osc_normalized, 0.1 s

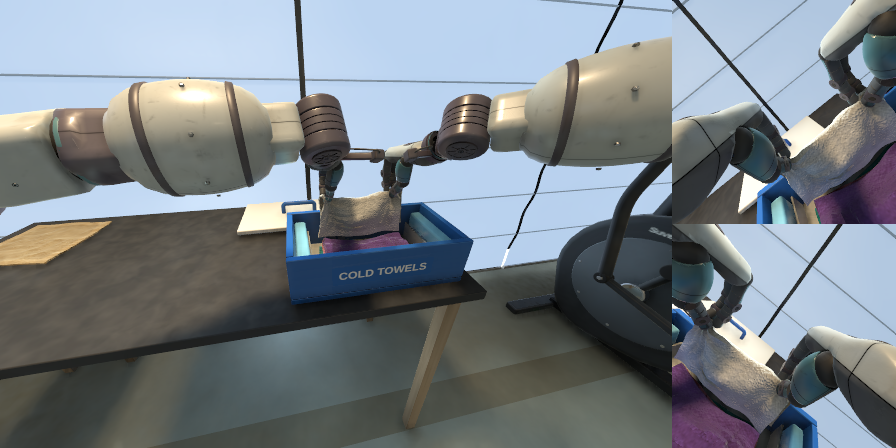R 824 -287 192, 32 -1 -95, 94 15 32, 0, tips 21 51 152, 28 71 155, 5 69 154. L 830 -111 192, 32 0 -95, -93 17 -32, 0, tips 21 -51 152, 27 -69 154, 5 -67 154. Base. Head -11 29. Camera 275 -18 408, 86 -17 -48, -20 -98 0

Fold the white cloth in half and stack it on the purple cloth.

[-0.031, 0.000, -0.005, -0.013, 0.012, 0.001, 1.00, 0.000, 0.000, 0.000, 0.000, 0.000, 0.000, 0.000, 0.000, 0.000, -0.030, 0.003, -0.006, 0.004, 0.022, 0.001, 1.00, 0.000, 0.000, 0.000, 0.000, 0.000, 0.000, 0.000, 0.000, 0.000, 0.000, 0.000, 0.000, 0.000, 0.000]
